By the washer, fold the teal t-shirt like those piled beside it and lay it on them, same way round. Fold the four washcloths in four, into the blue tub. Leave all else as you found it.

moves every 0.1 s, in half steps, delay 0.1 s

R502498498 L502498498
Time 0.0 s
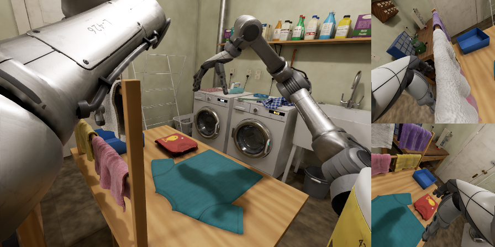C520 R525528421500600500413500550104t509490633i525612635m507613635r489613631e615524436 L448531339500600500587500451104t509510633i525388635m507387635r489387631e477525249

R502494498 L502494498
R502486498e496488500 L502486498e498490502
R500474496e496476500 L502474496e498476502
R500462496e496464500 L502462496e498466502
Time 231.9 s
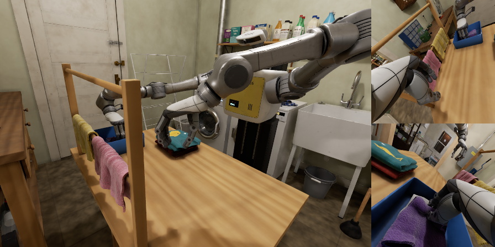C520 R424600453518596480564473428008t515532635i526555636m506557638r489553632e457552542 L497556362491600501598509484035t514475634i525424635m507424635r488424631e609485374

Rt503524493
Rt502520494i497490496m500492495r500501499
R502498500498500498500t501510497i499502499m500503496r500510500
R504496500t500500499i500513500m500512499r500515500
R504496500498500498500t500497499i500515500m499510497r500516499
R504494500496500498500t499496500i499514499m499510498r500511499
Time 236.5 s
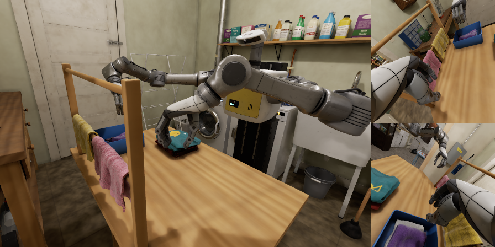C520 R429564453512597478548475416026t515529634i525572635m506572635r489573631e455535556 L497556362491600501598509485035t514475634i525424635m507424635r488424631e610535364

R504498500500502500500t500498500i500502500m500503500r500502500 L502500502500498500500t499503500i500496500m500497500r500496500e462574515
R508494496498506500500t499494500i500506500m500506500r500506500 L502500500500494500500t499505500i500494500m500494500r500494500e474546511
R512492492498510500500t499491500i500509500m500509500r500509500 L502500500500490500500
R514490488498512500500i500508500 L504498500500488500500
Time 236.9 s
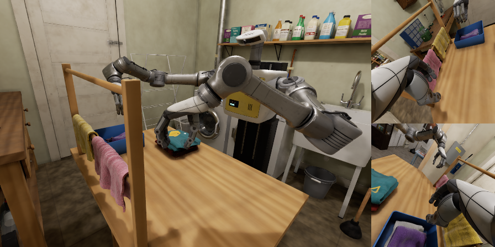C520 R430563452511597477544474414037t514524634i525577635m506577635r489578631e455535557 L497557361491600501599509489044t514479634i525419635m507419635r488419631e606545366

R516490486498514500500 L504500502500486500500
R516490486498516500500 L504502500498484500500
R518490484498518500500t500499500 L504502500498484502500
R520490482496518500500 L504502500500482502500
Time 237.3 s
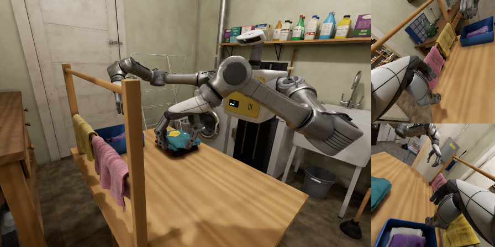C520 R432561449509596475536473410045t514521634i525582635m506581635r489582631e455534559 L497557361491600500600509499045t514480634i525419635m507418635r488418631e607546366

R522488480496518500500 L504502500500482500500
R522488480496520500500 L504502500500480500500
R522488480498522500500 L504502500500478500500
R522488478496524500500e500482506 L504502500500478500500
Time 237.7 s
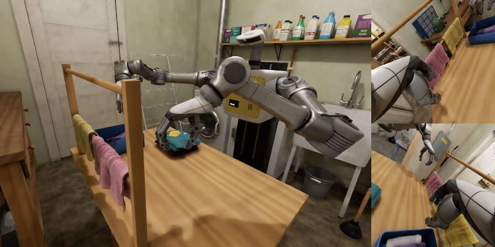C520 R436559444505596472520471406045t514520634i525582635m506581635r489582631e455532563 L498558361491600498598510515045t514480634i525419635m507418635r488418631e608548366

R525490477496524500500e500486502 L502500502500478502500
R525490475496524500500 L502500502500476502500
R527490475496524500500 L502500500500476500500
R527490473496524500500 L502500500500476500500
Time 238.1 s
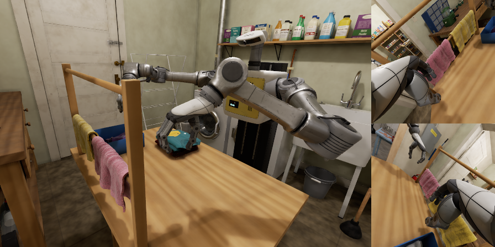C520 R441557438500595469503469405045t514520634i525582635m506581635r489582631e456529563 L498559361490599497594510532045t514480634i525419635m507418635r488418631e607549366

R529494473496526500500 L502500502498476502500
R529494471494526500500 L502500504498476504500
R529496471490524502500 L502498502496480508500
R527496469486524506500 L502498500492486514500
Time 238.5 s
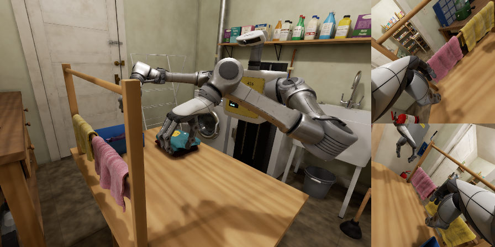C520 R446556432494594466485465407045t514520634i525582635m506581635r489582631e455533560 L498559361488599494587514548045t514480634i525418635m507418635r488418631e606551367

R527496467484524506500 L500496502486490518500
R525498465484522506500 L498496500486492520500
R523498462484522508500 L494496498486494522500
R519498460484522508500 L490496496486494522500
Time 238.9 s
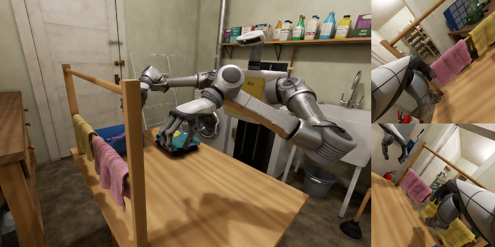C520 R450556425484589458474455415045t514520634i525582635m506581635r489582631e455542555 L496558360476596484581528551045t514480634i525418635m507418635r488418631e608555367

R519498458484522508500 L488494498486494522500
R517500458486522508500 L486494496486494522500
R515500458486522508500 L486496496486494522500
R515500458486520508500 L488498494486494522500
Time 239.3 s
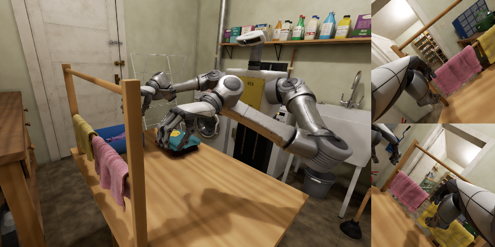C520 R453555415473583452463445425045t514520634i525582635m506581635r489582631e457554543 L493557359462589473573546551045t514480634i525418635m507418635r488418631e609562369

R513500458486520508500 L488500494486494522500e500534516
R511500460486520508500 L486500494486496520500
R509500462486518508500 L484502494486496518500
R507502462486516508500 L484504492486498518500
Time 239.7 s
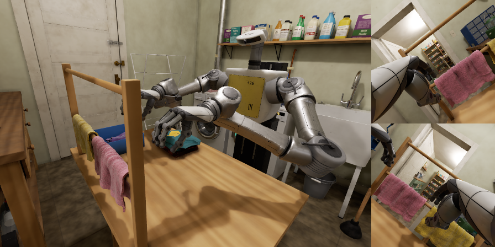C520 R455555406461576449456436438045t514520634i525582635m506581635r489582631e461563529 L489556357451579463563562547045t514480634i525418635m507418635r488418631e609569372

R501502462486512510500 L482502490486498518500
R499502460486510512500e523524462 L484502490488500518500
R495504460486508514500e521518464 L482500490488500516500
R493504462486506514500 L482500488488498516500
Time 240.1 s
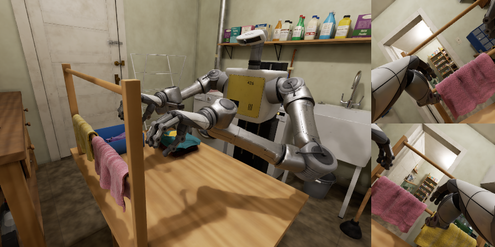C520 R454556397451568445456427449045t514520634i525582635m506581635r489582631e466570519 L485557354442568455554573542045t514480634i525418635m507418635r488418631e608576376

R491504462486506512500 L482502488490498514500
R489504464488506510500 L484502490490500514500
R489506466490506510500 L486502490490500512500
R491504470490504508500 L486502492492500512500
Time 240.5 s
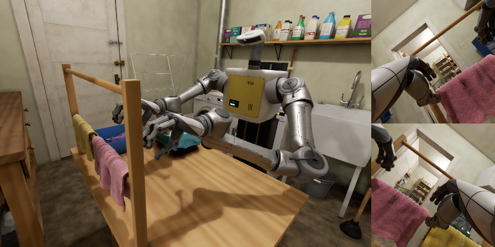C520 R451557388443558442460419457045t514520634i525582635m506581635r489582631e471573512 L481557351436558450546581536045t514480634i525418635m507418635r488418631e606582380

R491502474492504508500 L488500494494500510500
L494500498496500506500
R500498498
R502498502498500500500
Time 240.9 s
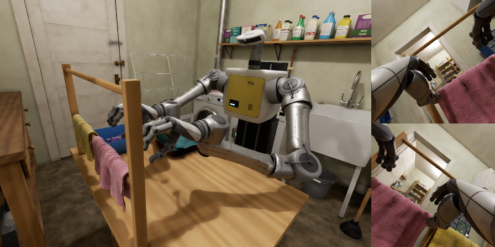C520 R449557384439553441463415462045t514520634i525582635m506581635r489582631e474575507 L478557349433553448541585533045t514480634i525418635m507418635r488418631e604586383

hold
hold
hold
hold
R502496504 L500496504e504476482
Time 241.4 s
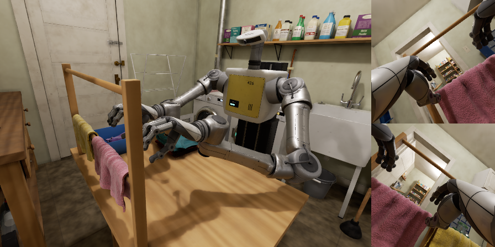C520 R449557384439553441463415462045t514520634i525582635m506581635r489582631e474575507 L479557349433553448541585533045t514480634i525418635m507418635r488418631e604586383

Le515446460
Le519426450
Le517420452
L502498502e513416456
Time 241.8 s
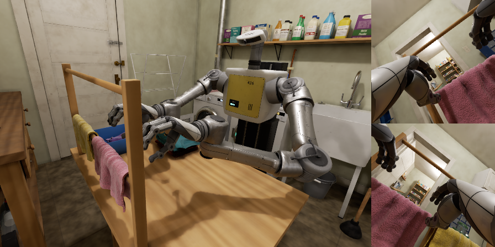C520 R449557384439553441463415462045t514520634i525582635m506581635r489582631e474575507 L478557349433552447541585533045t514480634i525418635m507418635r488418631e608572374

R500498502 Le507414462
Le503412468
Le499410474
Le492420482
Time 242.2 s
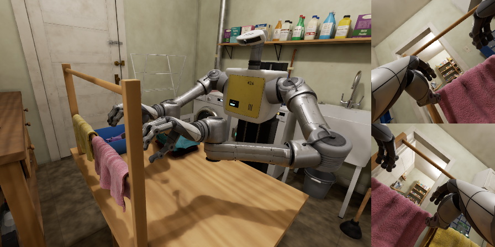C520 R449557384439553441463415462045t514520634i525582635m506581635r489582631e474575507 L478557349433552447541585533045t514480634i525418635m507418635r488418631e609559368

Le492446490
hold
hold
hold
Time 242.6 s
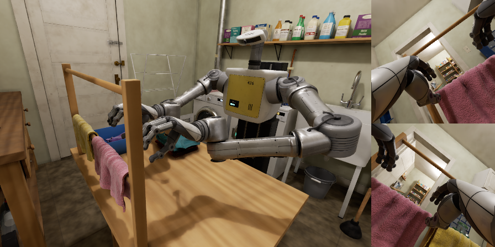C520 R449557384439553441463415462045t514520634i525582635m506581635r489582631e474575507 L479557349433552447541585533045t514480634i525418635m507418635r488418631e609547365

R494502498 L496502496
R488506492 L488508492
R482512488e502492488 L482512488
R478514484500502500500 L480514484500498498500
